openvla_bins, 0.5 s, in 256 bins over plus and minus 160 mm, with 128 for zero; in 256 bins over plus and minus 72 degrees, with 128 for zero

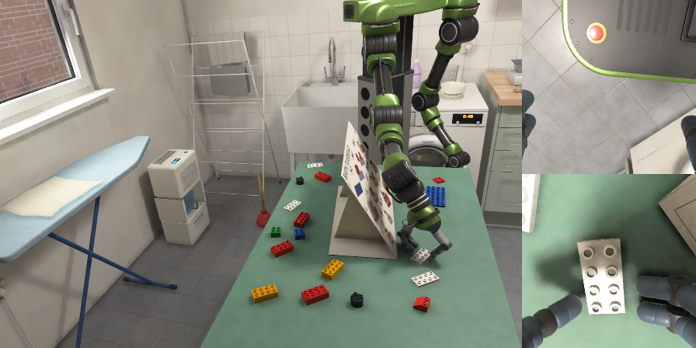R 462 224 1110, 16 91 39, -64 -21 74, 42, tips 0 -30 130, 12 29 131, -12 29 131. L 965 110 2058, 12 90 41, -44 -32 84, 126, tips 0 75 145, 12 -74 147, -12 -74 147. Base. Camera 1627, -11 -89 -44

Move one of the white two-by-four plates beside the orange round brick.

128 128 128 128 128 128 37 128 138 128 128 118 128 128 118 128 128 128 128 128 128 128 255 128 128 128 128 128 128 128 128 128 128 128 128
